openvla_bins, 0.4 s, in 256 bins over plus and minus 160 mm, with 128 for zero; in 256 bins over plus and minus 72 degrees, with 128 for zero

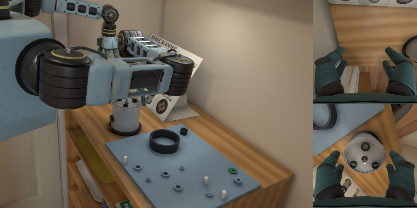R -110 -18 1046, -10 89 44, -99 -7 -10, 110, tips 20 -64 131, 19 63 131, -19 63 132, -19 -62 132. L -213 -169 1244, -10 90 43, 52 42 -75, 91, tips 18 53 131, 19 -54 131, -19 -53 131, -19 53 131. Base. Camera 577, 10 -89 -44

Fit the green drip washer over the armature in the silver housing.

129 126 127 128 128 128 255 128 129 128 128 128 128 128 126 128 128 129 128 128 128 128 128 128 128 208 128 128 128 128 128 128 128 128 128 128 128 128 128 128 128
